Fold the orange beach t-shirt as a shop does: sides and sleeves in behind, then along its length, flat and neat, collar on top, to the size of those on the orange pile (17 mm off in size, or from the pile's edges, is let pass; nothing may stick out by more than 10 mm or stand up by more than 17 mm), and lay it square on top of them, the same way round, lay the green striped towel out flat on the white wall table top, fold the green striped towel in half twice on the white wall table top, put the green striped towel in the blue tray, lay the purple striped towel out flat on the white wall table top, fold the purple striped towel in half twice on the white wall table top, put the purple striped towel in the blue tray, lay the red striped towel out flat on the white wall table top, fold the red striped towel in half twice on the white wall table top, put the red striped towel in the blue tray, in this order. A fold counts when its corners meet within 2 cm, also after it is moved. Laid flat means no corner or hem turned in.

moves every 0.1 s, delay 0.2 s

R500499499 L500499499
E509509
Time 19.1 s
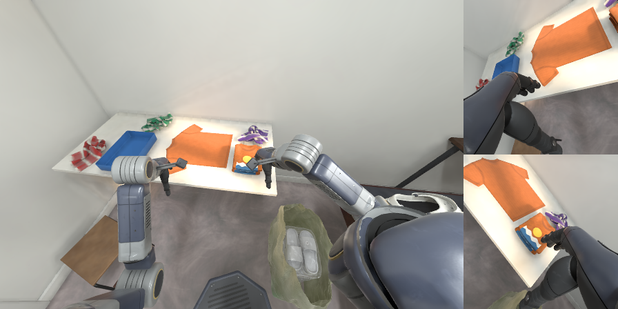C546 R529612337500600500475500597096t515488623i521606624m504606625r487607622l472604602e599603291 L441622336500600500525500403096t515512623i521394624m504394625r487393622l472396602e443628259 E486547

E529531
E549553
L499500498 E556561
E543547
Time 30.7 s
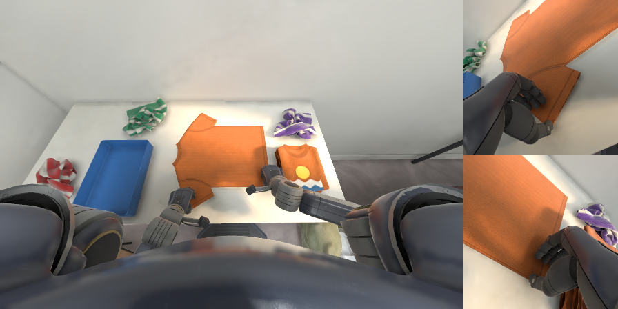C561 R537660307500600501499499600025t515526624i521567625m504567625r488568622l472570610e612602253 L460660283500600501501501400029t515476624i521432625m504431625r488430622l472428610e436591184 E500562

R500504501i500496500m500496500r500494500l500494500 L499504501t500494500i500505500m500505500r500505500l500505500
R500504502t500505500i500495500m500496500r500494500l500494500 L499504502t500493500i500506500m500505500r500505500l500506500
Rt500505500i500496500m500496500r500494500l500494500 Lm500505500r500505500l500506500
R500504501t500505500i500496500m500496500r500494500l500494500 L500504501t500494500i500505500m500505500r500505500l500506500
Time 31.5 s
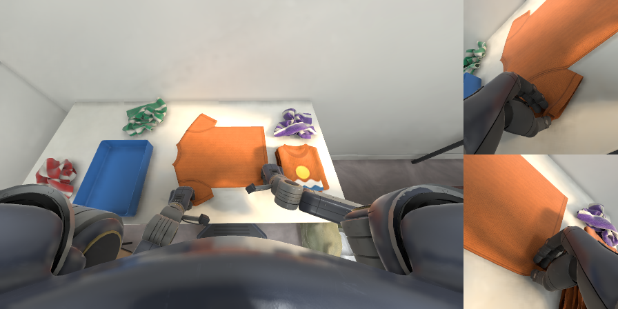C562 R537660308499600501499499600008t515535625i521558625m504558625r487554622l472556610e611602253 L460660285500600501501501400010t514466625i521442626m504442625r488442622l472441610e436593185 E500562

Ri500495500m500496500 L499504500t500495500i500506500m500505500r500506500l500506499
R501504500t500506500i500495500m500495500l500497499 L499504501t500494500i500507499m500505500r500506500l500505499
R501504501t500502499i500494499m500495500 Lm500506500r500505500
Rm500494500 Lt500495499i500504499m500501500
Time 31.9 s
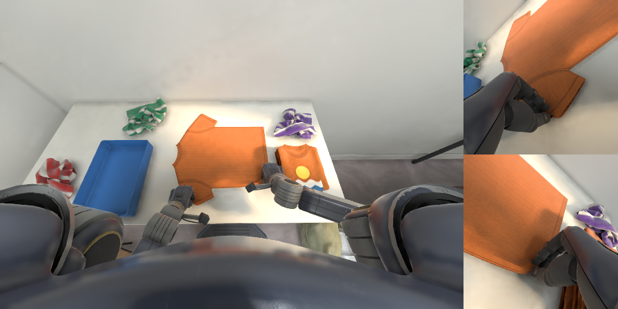C562 R537660309500600501499499600000t515538625i521553626m504553626r487548622l473550610e611603254 L460660285500600501501501400000t515462626i521448626m504448626r487449622l472449609e435594186 E500562

Rt501512497i500494498m500497499 L499504500t502480493i499510496m500504497
Rt502528490i499488495m501495497 Lt504466484i498518492m501508495
Rt504540481i498481491m501492495 Lt505458477i497523489m501511494
Rt505542477i497478489m501490494
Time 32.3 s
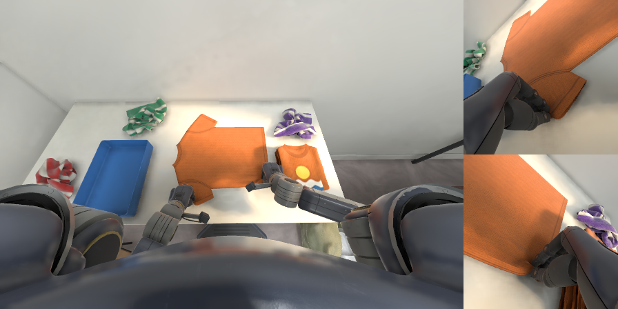C562 R537660309500600500499500600000t515537626i521550626m504551626r487547622l472549609e611603254 L460660286500600500501500400000t515461626i522450626m504449626r487453622l472451609e435595186 E500562

hold
hold
Li497521489
hold
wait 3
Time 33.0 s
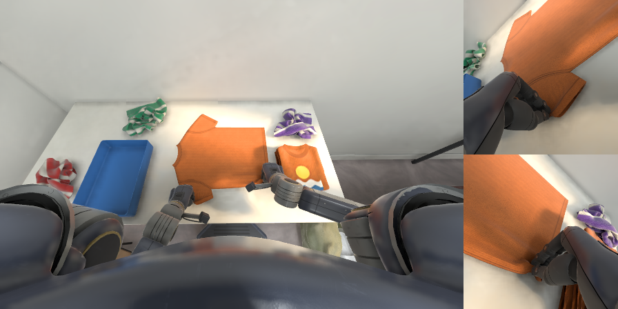C562 R537660309500600500499500600000t515540625i522551626m505551625r487547622l472549609e611603254 L460660286500600501501501400000t514458625i522453625m504448626r487453622l472451609e435595187 E500562

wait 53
R500502501499500499500 L499499500498500500500
R500500501498500499500 L500494500497500500500
R500497501497500500500 L500488503497500500500
R500494502496500500500 L500482505497500500500
R500493503495500500500 L499479507496500500500
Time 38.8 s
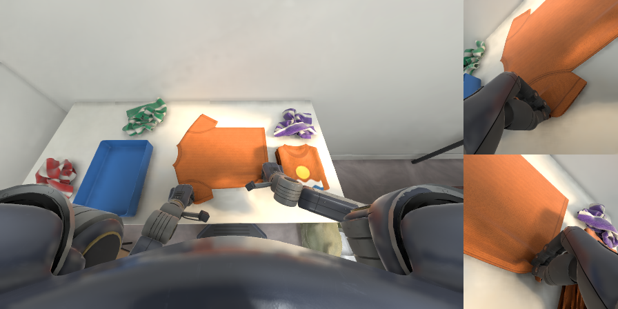C562 R537660309500600498499502600000t515541625i522551626m505551625r487547622l472549609e611603254 L460658286500600498501498400000t514457625i522453625m504448626r487453622l472451609e435595187 E500562

R500492503495500500500 L499479509494500500500
R500492504495500500500t506537479 L500480512494500500500
R499494504495500500500 L500481515495500500500
R500495505495501500500 L499482517495500500500
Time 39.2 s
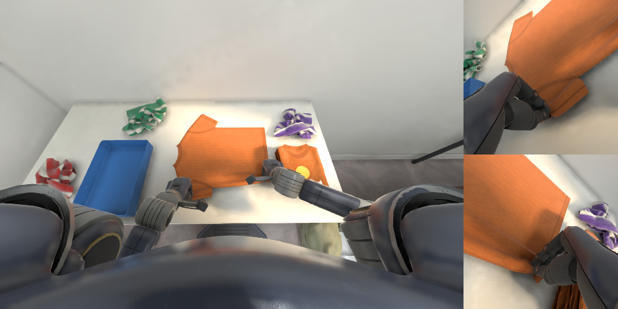C562 R537656310500600491499509600000t514543624i522550626m505552626r487547622l472549609e610603256 L460649289500600491501491400000t514457624i522452625m504448626r487453622l472451609e435603192 E500562

R500494506495500500500 L499484518494500500500
R500494506495500499500 L500485520495500500500
R500495506495500499500 L500487521495500500500
R500496506496500500500 L499489521495500500500
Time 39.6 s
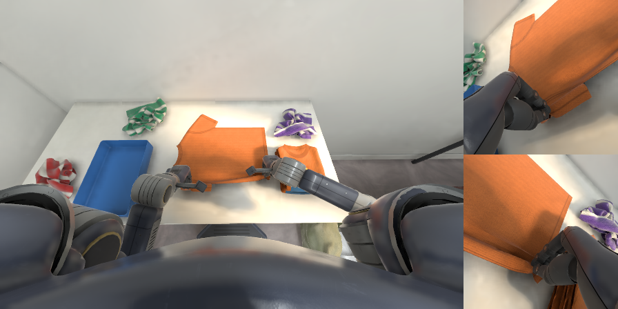C562 R537654312500599483499517599000t514543624i522551626m505552626r487547622l472549609e608605259 L460642297500599483501483401000t514457624i522452625m504448626r487453622l472451609e440618209 E500562

R500497506496500500500 L499490522495500500500
R499497506496500500500 L500492522495500500500
R499497506496500500500 L499494522496500500500
R500498506496500500500e497499511 L499495521496500500500
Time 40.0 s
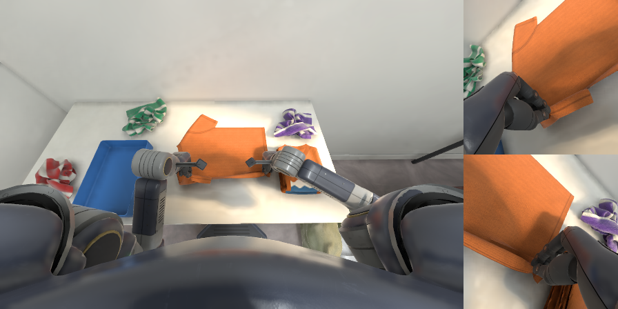C562 R537652314501597476499524597000t514543624i522551626m505552626r487547622l472549609e606607262 L460637306500597476501476403000t514457624i522452625m504448626r487453622l472451609e445628231 E500562

R500498505496500500500 L500496519497500500500
R500499504497500500500 L500497515498500500500
R499499502 L499499510498500500500
L499499504
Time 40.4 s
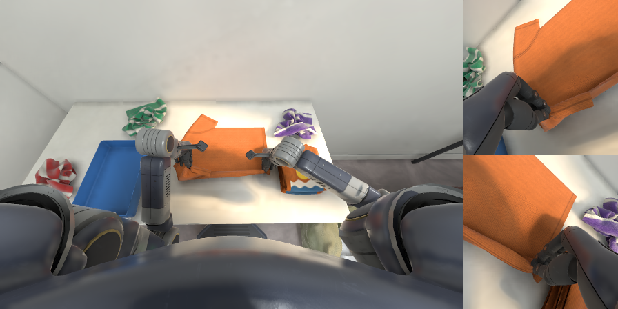C562 R537651317500595470499530595000t514543624i522551626m505553626r487547622l472549609e604607266 L460635315500596470501470404000t514457624i522452625m504448626r487453622l472451609e449630248 E500562

L500499501
hold
hold
hold
hold
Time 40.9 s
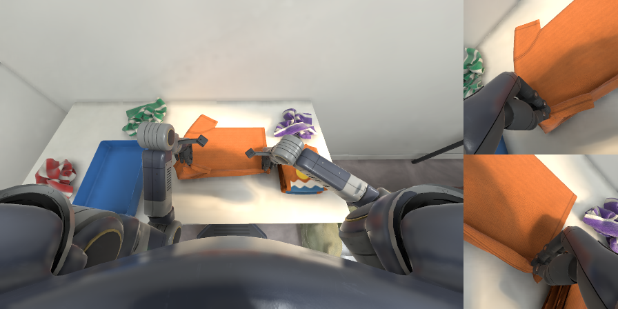C562 R537651317500595470499530595000t514543624i522551626m505553626r487547622l472549609e604607267 L460635317500595469501469405000t514457624i522452625m504448626r487453622l472451609e449629253 E500562

L499500498
hold
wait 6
R500499500499500500500 L500500503
R500499502498500500500 L500500508499500500500
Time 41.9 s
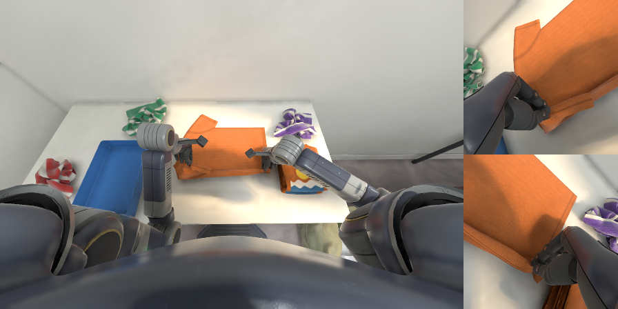C562 R537651317500595470499530595000t514543624i522551626m505553626r487547622l472549609e604607267 L459635317500595469501469405000t514457624i522452625m504448626r487453622l472451609e449629252 E500562

R500500503497500500500 L499500513497500500500
R499500504497500500500 L499501517497500500500
R500500506496500499500 L499502520496500500500
R500500506496500499500 L499503522496500500500
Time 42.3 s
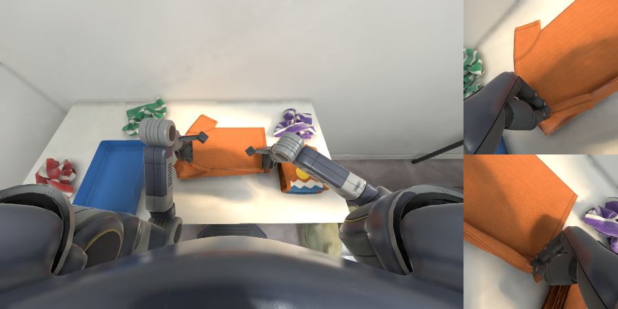C562 R537651318500594467499533594000t514543624i522551626m505553626r487547622l472549609e603607269 L459635320500594467501467406000t514457624i522452625m504448626r487453622l472451609e450629257 E500562

R500501506496500500500 L499504522496500500500
R500501506496500500500 L500506521496500500500
R500502506496500500500 L500508521496500500500
R500502506495500500500 L499510521496500500500
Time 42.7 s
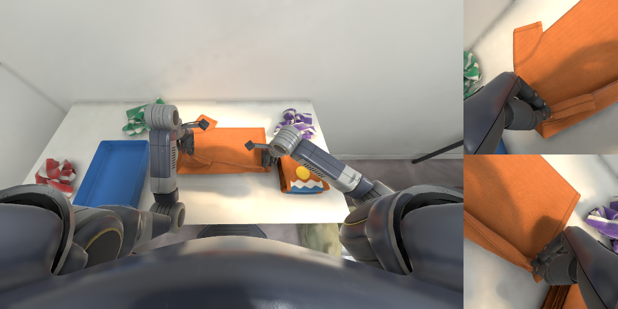C562 R537652321501592461499539592000t514543624i522551626m505553626r487547622l472549609e602607273 L459636329500592461501461408000t514457624i522452625m504448626r487453622l472451609e451627267 E500562

R499503505495500500500 L499512520496500500500
R499503505496500500500 L499513518496500500500
R500504505496500500500 L500515517496500500500
R500505504495500500500 L500516515496500500500
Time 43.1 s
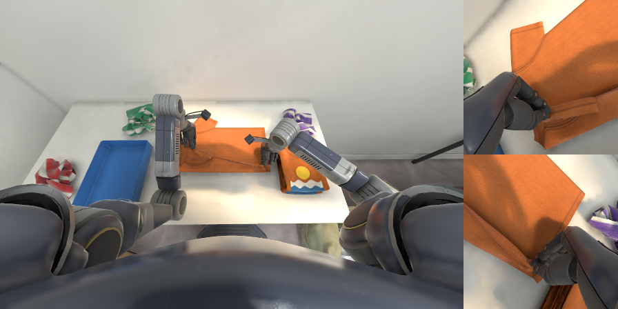C562 R537653323501589454499546589000t514543624i522551626m505553626r487547622l472549609e600606277 L459641339500589454501454411000t514457624i522452625m504448626r487453622l472451609e452624275 E500562

R500505503495501500500 L500518513495499500500
R499506503495500500500 L499520511495499500500
R500506502495500500500 L499519507496500500500
R500505501495500500500 L499517504496500500500
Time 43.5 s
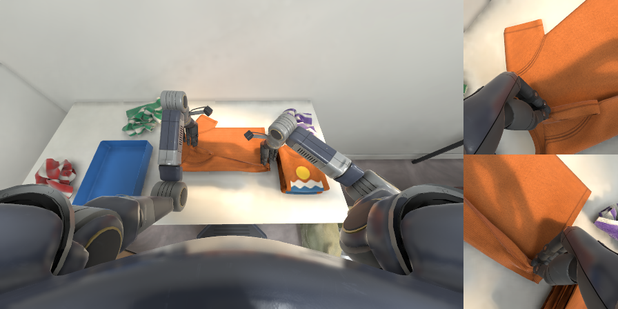C562 R537655325500585448499552585000t514544624i522551626m505553626r487547622l472549609e598606280 L459648346500585447501447415000t514457624i522452625m504448626r487453622l472451609e452622280 E500562

R500504500497500499500 L500514502497500500500
R500503499498500499500 L500510501498500500500
R500502499499500500500 L500505500
hold
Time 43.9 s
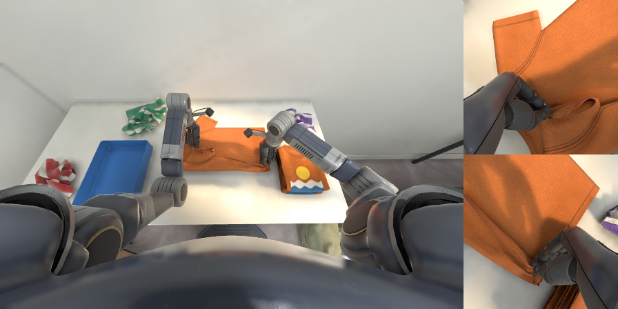C562 R537657326501582442499558582000t514544624i522551626m505553626r487547622l472549609e596606282 L459656348500581442501442419000t514457624i522452625m504448626r487453622l472451609e452621283 E500562

hold
hold
hold
hold
hold
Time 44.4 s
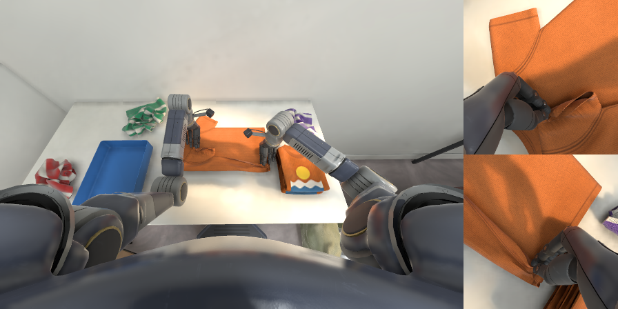C562 R537658326501581442499558581000t514544624i522551626m505553626r487547622l472549609e596606283 L459657348500581441501441419000t514457624i522452625m504448626r487453622l472451609e452620283 E500562

L499500497
L499500496
R500500498 L500500495
L500501494
R500501498 L500501493
R500501498 L500501493
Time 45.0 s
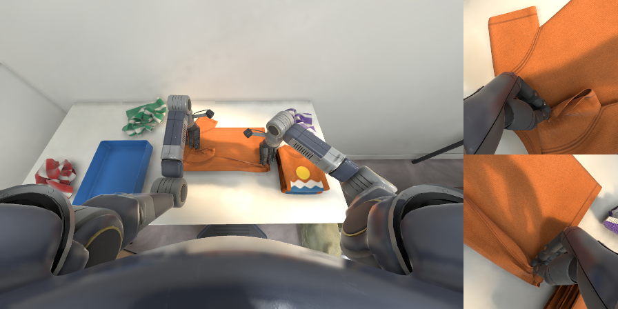C562 R537658326501581442499558581000t514544624i522551626m505553626r487547622l472549609e596606282 L459657347500581441501441419000t514457624i522452625m504448626r487453622l472451609e452621282 E500562

R500501498 L500502493
R500501498 L500501493
L500501494
R499500498 L500501496
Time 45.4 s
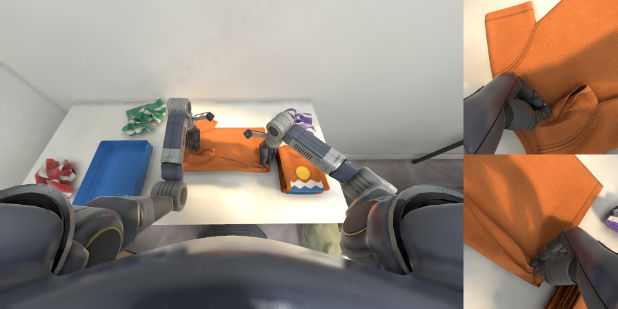C562 R537658325501581442499558581000t514544624i522551626m505553626r487547622l472549609e596606282 L459658345500581441501441419000t514457624i522452625m504448626r487453622l472451609e452622280 E500562

hold
hold
hold
hold
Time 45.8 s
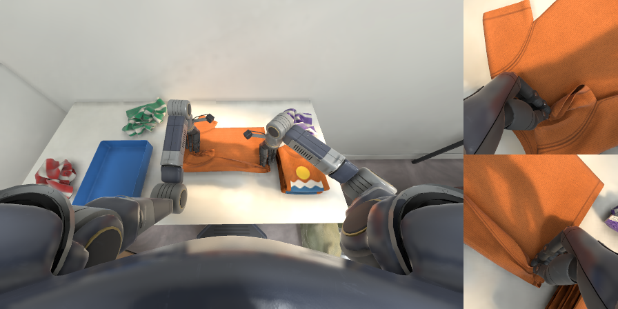C562 R537659325501581442499558581000t514544624i522551626m505553626r487547622l472549609e596606282 L459659343500581441501441419000t514457624i522452625m504448626r487453622l472451609e452623278 E500562

R500499499 L499498498
R500498498501500500500 L499494497502500500500
R500496497503500500500 L500489496503500500500
R500494496505500500500 L500483494505500500500
R500492496506500500500 L500479492506500500500
R500492495507500500500e507499493 L500478490507500500500
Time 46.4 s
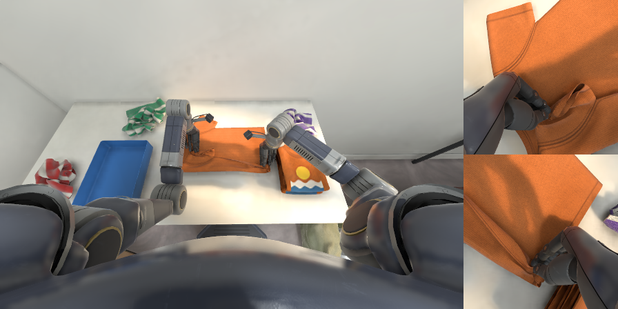C562 R537658325500582443499557582000t514544624i522551626m505553626r487547622l472549609e597606281 L459656342500582443501443418000t514457624i522452625m504448626r487453622l472451609e452623277 E500562

R500492494508500500500 L500477488507500500500
R500493493508500500500 L500478485507500500500
R499494493507500500500 L500480482507500500500
R499495492506500500500 L500481478507500500500
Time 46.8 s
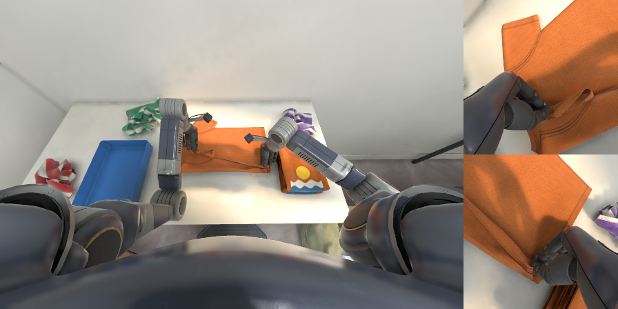C562 R537655323500588452499548588000t514543624i522551626m505553626r487547622l472549609e600606277 L459647339500588452501452412000t514457624i522452625m504448626r487453622l472451609e452625273 E500562

R500495491506500500500 L499482475506500500500
R500496491506500500500 L499485473506500500500
R500497491507500500500 L500489472506500500500
R500498491507500499500 L500494472506500500500
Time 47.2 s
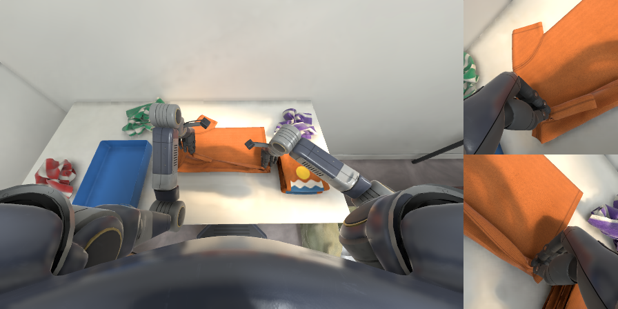C562 R537653321500592461499539592000t514543624i522550626m505553626r487547622l472549609e601607272 L459639331500593462501462407000t514457624i522452625m504448626r487453622l472451609e451627265 E500562

R500498491506500499500 L500497472506501500500
R499499490506500500500 L500500471506501500500
R499500490507500500500 L500502471506500500500
R500501490507500500500 L500505471506500500500
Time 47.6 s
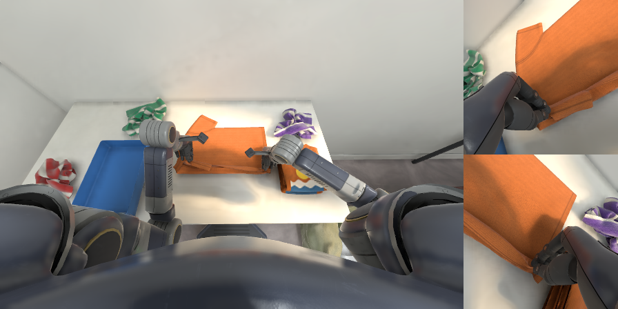C562 R537652318501596471500529596000t514543624i522550626m505553626r487547622l472549609e603608266 L459636319500596471501471404000t514457624i522452625m504448626r487453622l472451609e449629252 E500562

R500501490506500500500 L500506472506500500500
R500501492505500500500 L500508477505500500500
R500501494505500500500 L500510482504500500500
R500502496 L500510487503500500500
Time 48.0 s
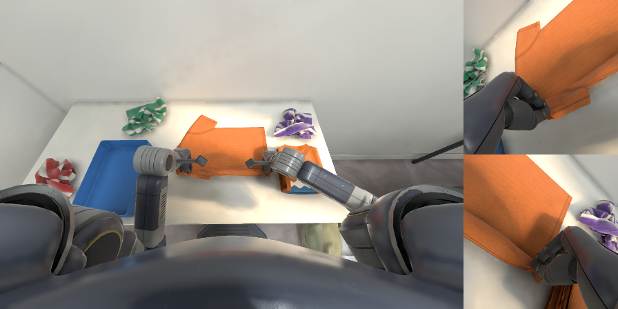C562 R537652314501598481500519598000t514543624i522550626m505553626r487547622l472549609e606607261 L459637307500598481501481402000t514457624i522452625m504448626r487453622l472451609e446628231 E500562

R499502497502500500500 L499509491503500500500
R499501498 L499506495
L500502498
hold
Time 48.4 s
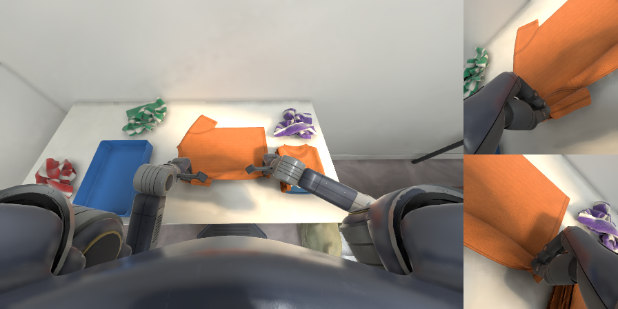C562 R537653313501599486500514599000t514543624i522550626m505553626r487547622l472549609e607606259 L459642302500599486501486401000t514457624i522452625m504448626r487453622l472451609e442622216 E500562

hold
hold
hold
R500499501499500500500 L499500503499500500500
